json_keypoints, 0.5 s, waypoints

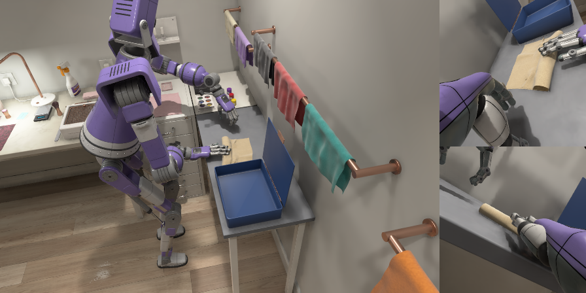R 321 6 682, 54 4 -84, 84 -10 53, 29, tips 56 104 74, 26 143 96, 5 153 102, -18 144 98. L 422 190 779, 0 0 -100, -58 82 0, 59, tips 15 -9 124, 21 -84 125, 4 -84 125, -12 -84 122. Base. Camera 232 -1137 1757, 8 75 -65, 99 -16 -6
{"right": {"points": [256.9, 1.5, 783.1, 300.4, 8.8, 668.8, 342.1, 4.0, 695.0], "thumb": [55.7, 103.7, 74.1], "index": [26.4, 143.2, 96.4], "middle": [4.7, 153.2, 102.4], "ring": [-17.9, 144.4, 98.1]}, "left": {"points": [422.2, 190.2, 898.6, 399.3, 222.9, 778.6, 445.2, 158.0, 778.5], "thumb": [14.8, -9.3, 124.3], "index": [21.2, -83.9, 125.0], "middle": [3.7, -83.8, 125.0], "ring": [-12.4, -84.4, 122.0]}, "base": [0.0, 0.0, 0.000]}

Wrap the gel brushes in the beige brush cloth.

{"right": {"points": [266.7, 0.7, 783.6, 309.4, 7.4, 669.0, 350.9, 3.3, 694.7], "thumb": [56.2, 104.3, 73.4], "middle": [4.8, 153.3, 102.3], "ring": [-18.0, 143.9, 98.7]}, "left": {"points": [422.0, 190.1, 898.4, 399.1, 222.7, 778.4, 445.0, 157.8, 778.3], "thumb": [14.8, -9.1, 124.3], "index": [21.2, -84.1, 125.0], "middle": [3.7, -83.9, 125.0], "ring": [-12.4, -84.0, 122.0]}, "base": [0.0, -0.1, 0.000]}
